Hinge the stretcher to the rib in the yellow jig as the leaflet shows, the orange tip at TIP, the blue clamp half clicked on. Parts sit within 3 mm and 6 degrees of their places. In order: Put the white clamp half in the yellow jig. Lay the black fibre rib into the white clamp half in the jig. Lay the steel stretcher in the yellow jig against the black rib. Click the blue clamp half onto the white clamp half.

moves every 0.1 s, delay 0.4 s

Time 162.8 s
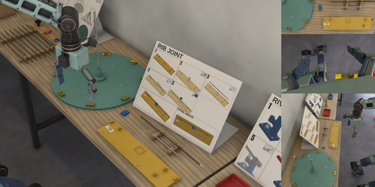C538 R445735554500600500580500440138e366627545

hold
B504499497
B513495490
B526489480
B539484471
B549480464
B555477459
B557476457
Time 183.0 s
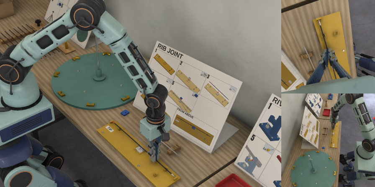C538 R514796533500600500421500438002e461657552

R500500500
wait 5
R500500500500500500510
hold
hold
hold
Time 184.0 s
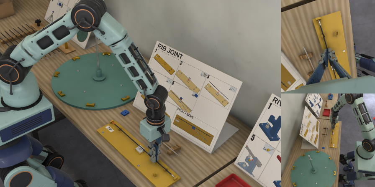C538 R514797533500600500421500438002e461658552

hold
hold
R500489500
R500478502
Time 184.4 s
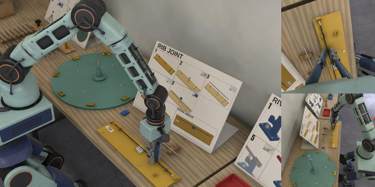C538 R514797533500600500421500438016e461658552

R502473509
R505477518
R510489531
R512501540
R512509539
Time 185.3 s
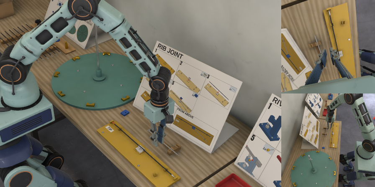C538 R519788550500600500422500438016e459654562

R502503505
hold
hold
hold
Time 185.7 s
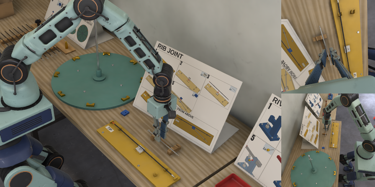C538 R520790556500600500421500438016e461656566

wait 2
R500505500
R500509501
R500510501
R500507500
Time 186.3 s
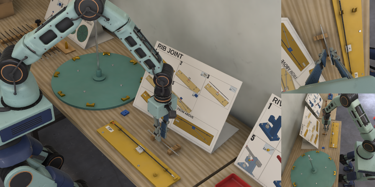C538 R521791557500600500421500438016e461657566

R500506500
R500504500
hold
hold
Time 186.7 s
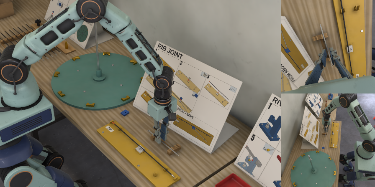C538 R521795557500600500421500438016e463659566

R500500500500500500484
hold
hold
hold
hold
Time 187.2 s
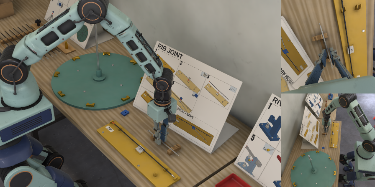C538 R521796557500600500421500438016e464659566

hold
hold
hold
R500491500
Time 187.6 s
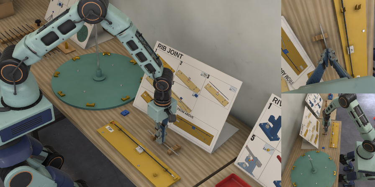C538 R521796557500600500421500438003e464659566

R498481498
R495474492500502500500
R492475484500504501500
R487483472500507501500
R482493462500510500500
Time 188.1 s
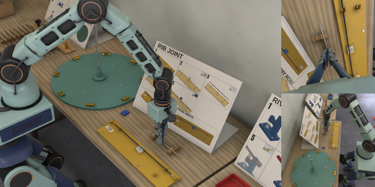C538 R521794557500600500421500438003e463658566

R479503458501511500500
R481510460500510501500
R486514469500508501500
R490515480499505500500
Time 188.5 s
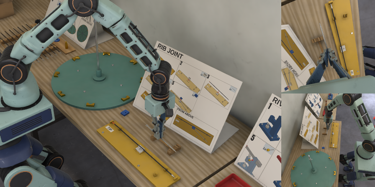C538 R517784550500600500418500443003e457652564

R494513489499503500500
R496510493
R499506495
R499504498
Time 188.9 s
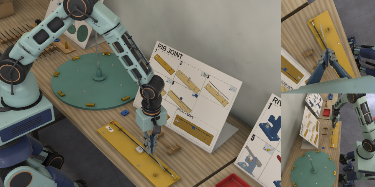C538 R509789533500600501410500456003e457652555

hold
hold
R500500500500501499500
hold
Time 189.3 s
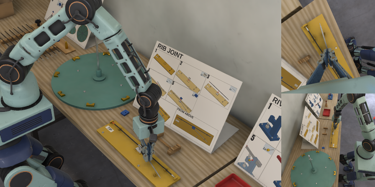C538 R507792530499600500409500458003e458654553

R500500500500500500500
hold
hold
hold
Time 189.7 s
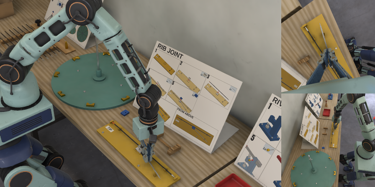C538 R507793530500600500409500459003e458654553

R500501499
R500503499
R500503500
R500503500
R500503500
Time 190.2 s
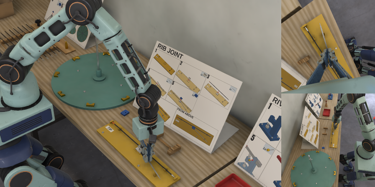C538 R507793530500600500409500458003e458654553

R500504500
R500504500
R500504500
R500504500
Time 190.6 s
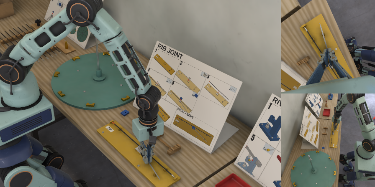C538 R507794530500600500409500458003e458654553

R500503500
hold
hold
R500501500500500500510
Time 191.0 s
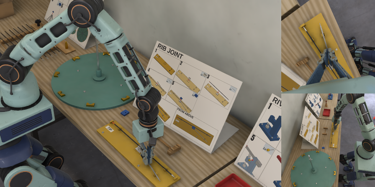C538 R507796530500600500409500458003e459655552

R500501500500500500507
hold
hold
hold
hold
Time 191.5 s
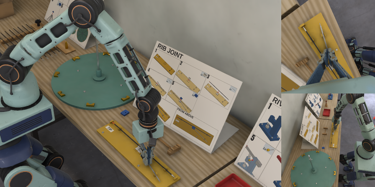C538 R507797530500600500409500458007e460656552

R500489500
R499478502500500500531
R497471508500499500500
R495471516500498500500
R491479530500496500500
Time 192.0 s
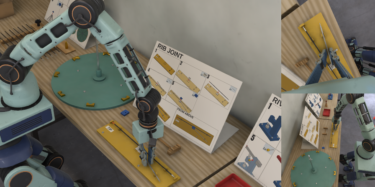C538 R507795530500600500409500458013e459655553

R486491543500494501500e486486518
R484500553500493501500
R483504557500492501500
R482506560500492500500
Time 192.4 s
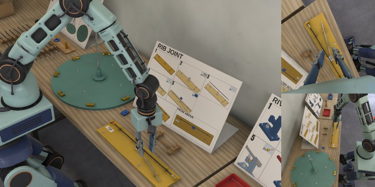C538 R506784535501600500410501457040e453649556

R481507560500492500500
R481507559500492500500
R482507559501492501500
R483508556501492501500
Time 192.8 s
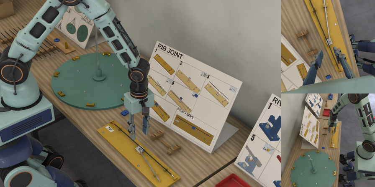C538 R498785561500600500416500446044e447643569

R484509553500493500500
R487510542500494500500
R490510531501496500500
R494508520501498500500
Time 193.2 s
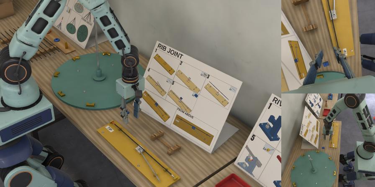C538 R490788587500600500423500436044e445643582

R496506513501498500500
R498504507
R499504504
hold
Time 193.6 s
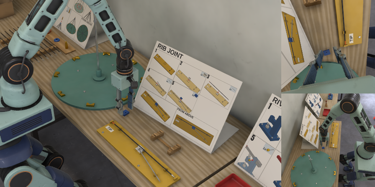C538 R486792601500600499427500431044e444645590

hold
hold
hold
hold
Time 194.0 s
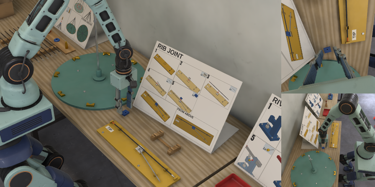C538 R485794604500600500428500430044e445646592

R501505501500499500500
R501509502
R501510502
R500508501
R500506500
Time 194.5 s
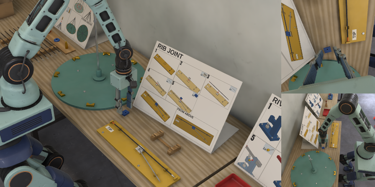C538 R485794604500600500428500430044e445646592

R500504500
hold
hold
R500500500500500500460
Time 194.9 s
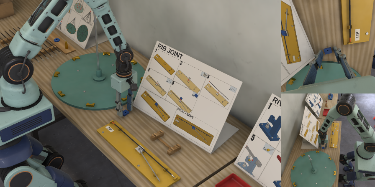C538 R485798604500600500429500430044e447649593

R500500500500500500460
R500500500500500500460
R500500500500500500463
hold
hold
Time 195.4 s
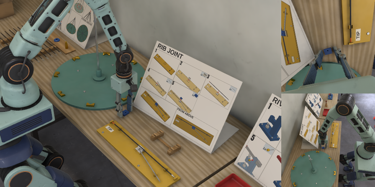C538 R485799604500600500429500430044e448649593

hold
hold
R500490500
R500479498500502500500
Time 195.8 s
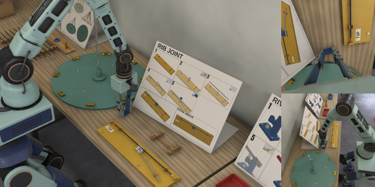C538 R485799604500600500429500430029e448649593

R502473492500507500500
R504474485500513501500
R507482474500522501500
R509491465499530500500
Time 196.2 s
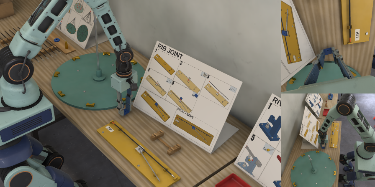C538 R485796604500600500429500430029e447648593

R511497460499534500500
R512498456499537500500
R512499455500538500500e509502486
R512500455500538500500e510503486
